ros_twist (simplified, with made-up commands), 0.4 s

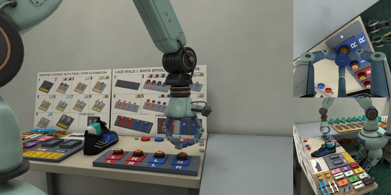R 394 -227 51, 1 0 -100, -47 88 -1, 33, tips 0 -24 132, 22 12 132, -22 12 132. Base. Camera -264 -337 265, 95 31 -10, 30 -95 -4

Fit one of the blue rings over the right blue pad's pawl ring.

twist: {linear: {x: -0.019, y: -0.006, z: -0.021}, angular: {x: 0.00, y: 0.00, z: 0.00}}
gripper: {position: 0.018}
thumb: {thumb_x: 0.000, thumb_y: 0.000, thumb_z: 0.000}
index: {index_x: 0.000, index_y: 0.000, index_z: 0.000}
middle: {middle_x: 0.000, middle_y: 0.000, middle_z: 0.000}
cmd_vel: {linear: {x: 0.000, y: 0.000}, angular: {z: 0.000}}
